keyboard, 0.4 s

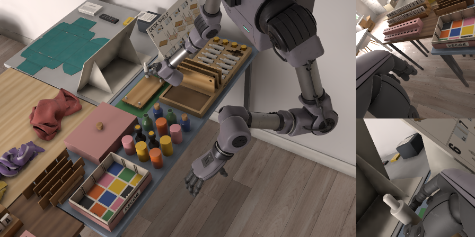R -281 1312 1506, -88 42 23, 31 13 94, 9, tips 15 30 124, 22 63 125, 5 45 63, -12 43 56, -28 40 51. L -7 1055 671, 8 100 -5, 97 -7 23, 96, tips 15 12 123, 26 -105 124, 5 -106 125, -16 -106 122, -40 -102 103. Base. Camera 1377, -7 75 66, 100 9 0

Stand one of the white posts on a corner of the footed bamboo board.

R> f2 x9 thumb 0 3 -1 index 0 -3 0
